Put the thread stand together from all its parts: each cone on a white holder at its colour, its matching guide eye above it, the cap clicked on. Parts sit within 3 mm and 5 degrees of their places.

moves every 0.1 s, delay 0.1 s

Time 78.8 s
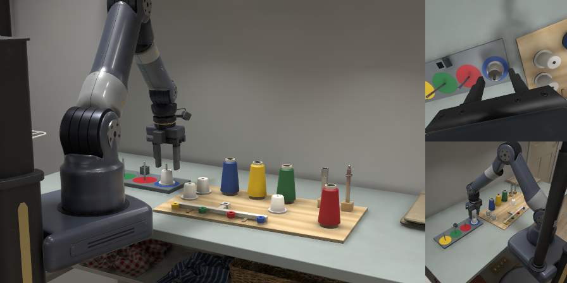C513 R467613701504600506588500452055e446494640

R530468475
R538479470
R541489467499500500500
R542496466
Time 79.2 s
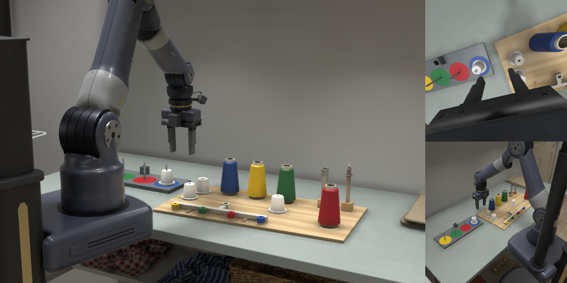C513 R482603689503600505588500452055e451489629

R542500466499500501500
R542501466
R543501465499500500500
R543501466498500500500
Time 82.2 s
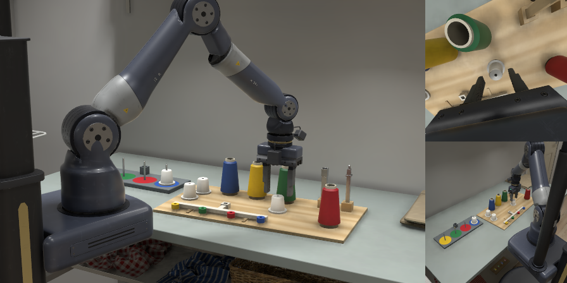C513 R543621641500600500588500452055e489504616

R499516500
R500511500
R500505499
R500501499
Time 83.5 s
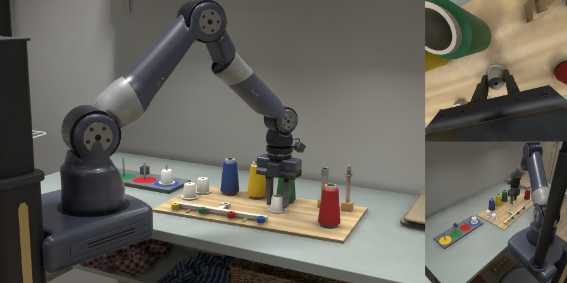C513 R543628641500600500588500452034e492506617

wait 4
R500500499
hold
hold
hold
R499490500
R499479500
R496464502
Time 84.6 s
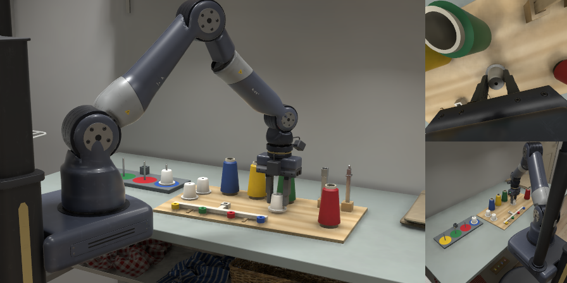C513 R543624642500600500588500452034e490504617

R492454505
R485451510
R477454515
R468465521
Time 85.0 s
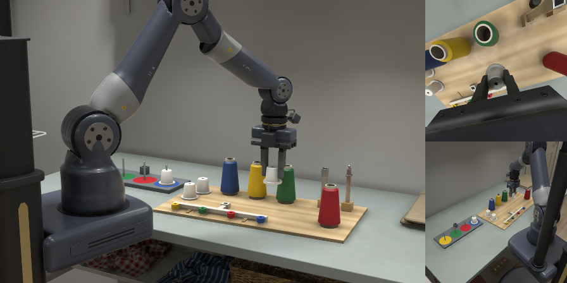C513 R537604646500600500588500452034e478494614

R461476525500500500500
R457487528
R455495530
R455500531
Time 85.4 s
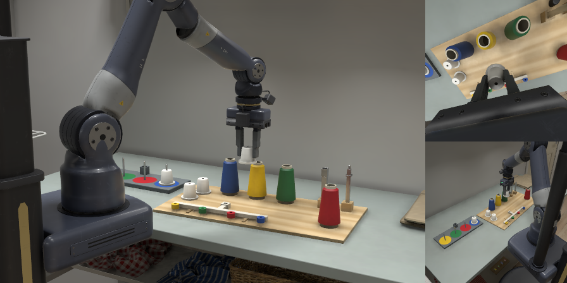C513 R519597658500600500588500452034e465488616

R455502531
R455502530
R455502530
R456502530500500500500
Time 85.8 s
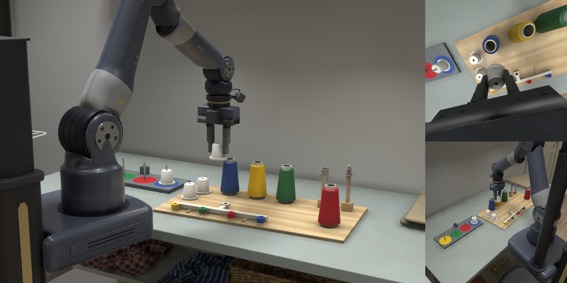C513 R499598672500600500588500452034e457486621

R456502530
R455502530
R455502530
R456502530
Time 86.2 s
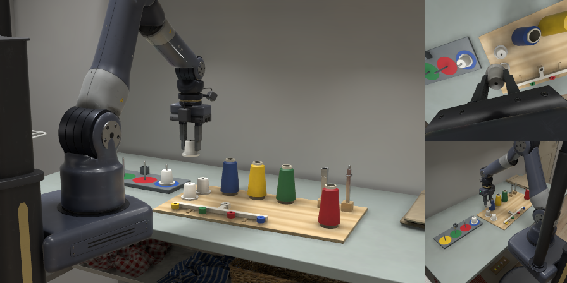C513 R479599685501600499588499452034e449487627

R456502530
R456502530
R455502531
R456502530
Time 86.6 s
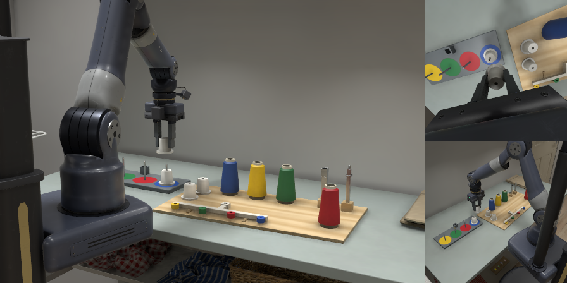C513 R460600699501600499588499452034e442490634

R455502530
R455502530
R456502529
R457502530
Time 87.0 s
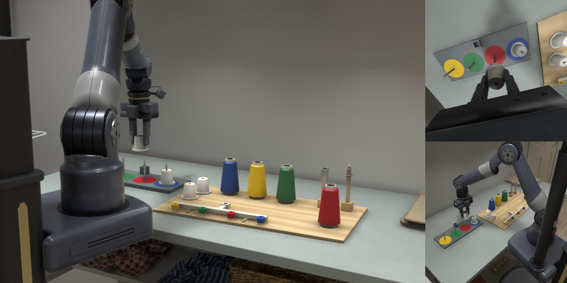C513 R437602714501600499588499452034e434495643

R456502530
R456503530
R457506529
R463509525
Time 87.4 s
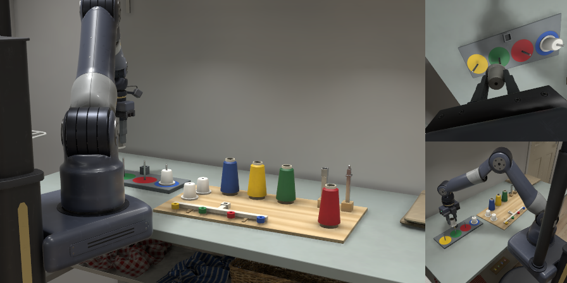C513 R420603726500600499588499452034e425503652

R470511520
R481511513
R491510505
R497506501
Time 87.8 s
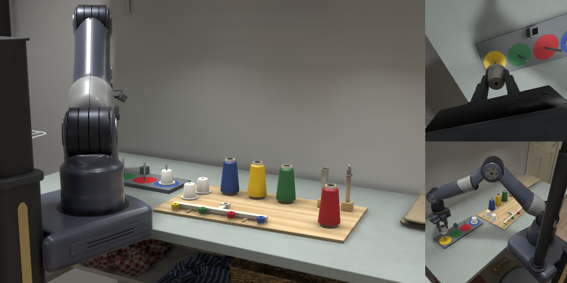C513 R411609732500600500588500452034e420510658

hold
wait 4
R501499498
R502499498
hold
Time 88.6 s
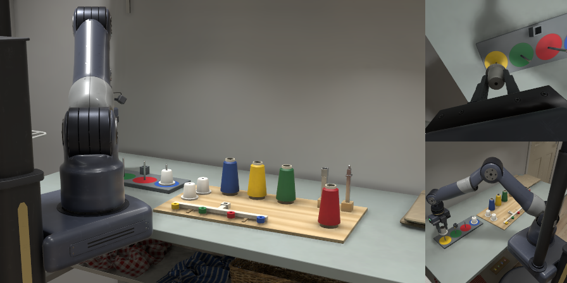C513 R411609732500600500588500452034e420510658

hold
hold
R501501501
R502503502
R501504501
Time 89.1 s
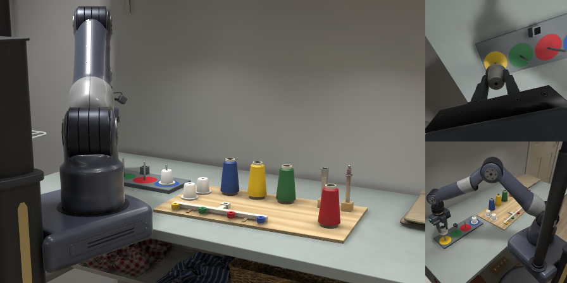C513 R411610733500600500588500452034e421511659

R500503500
R500504499
R501505499
R501508499
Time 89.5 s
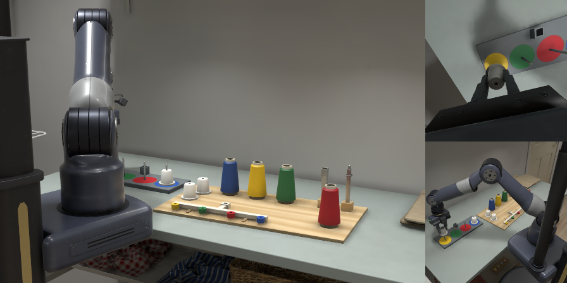C513 R411612733500600500588500452034e420512660

R500511499
R500515499
R500518499
R500519499
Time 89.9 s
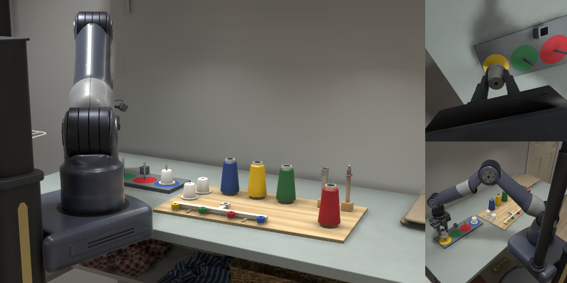C513 R411619733500600500588500452034e420515662

R500517499
R500514498
R501510499
R501506499
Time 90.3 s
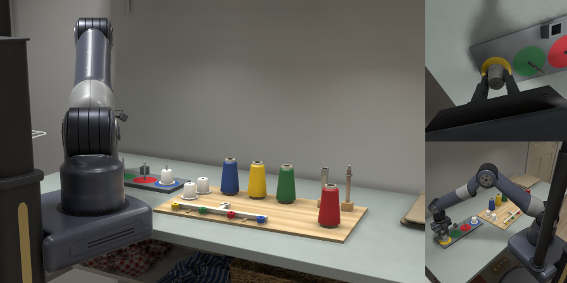C513 R411625733500600500588500452034e420518664

R500503499
R500501499
hold
hold
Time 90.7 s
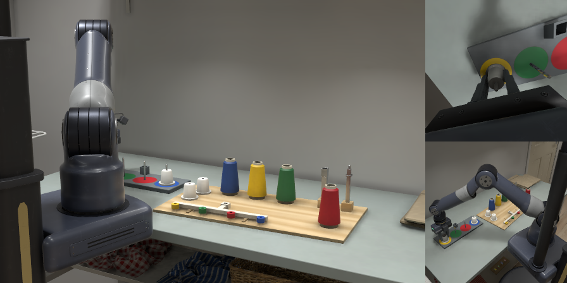C513 R411626733500600500588500452034e420519664

R500499499500500500521
hold
hold
hold
hold
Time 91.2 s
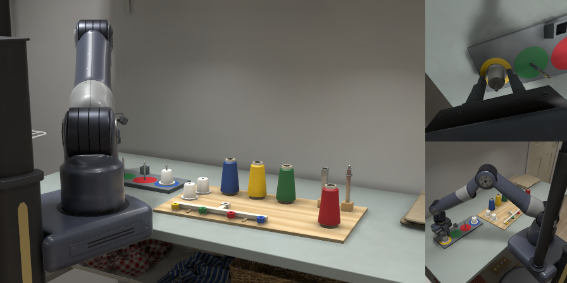C513 R411626733500600500588500452055e420519664

hold
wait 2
R501490499
R501479499
R505465495
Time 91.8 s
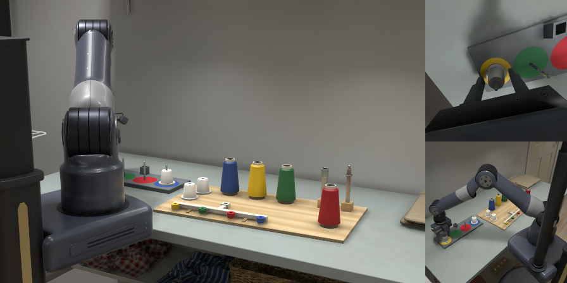C513 R412622733500600500588500452055e420517663

R511458490
R522463480
R533474470
R539486464
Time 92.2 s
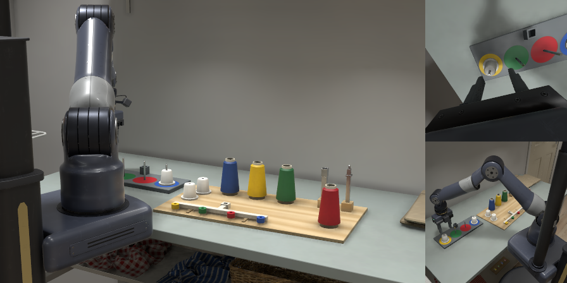C513 R421607725500600500588500452055e425504653

R540495464
R541500463
R542502463
R542503463
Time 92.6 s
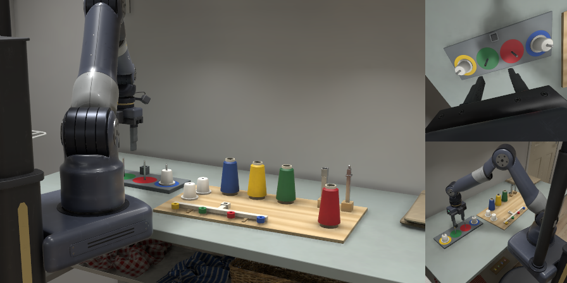C513 R436607711500600500588500452055e434495644

R542504463
R541504463
R541504463
R541503463
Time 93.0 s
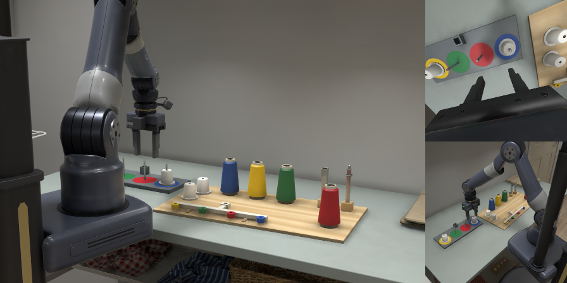C513 R454609696500600500588500452055e442490636

R541504463
R541506463
R540507465
R535510469
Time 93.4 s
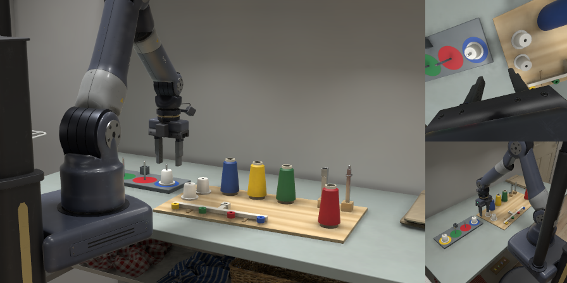C513 R472611680500600500588500452055e450488629

R529513474
R518513483
R508511492
R502506497
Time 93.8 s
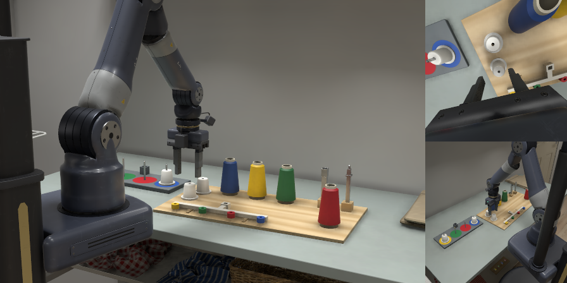C513 R483617671500600500588500452055e456490629

hold
hold
R500499500
R500500500
R501505499
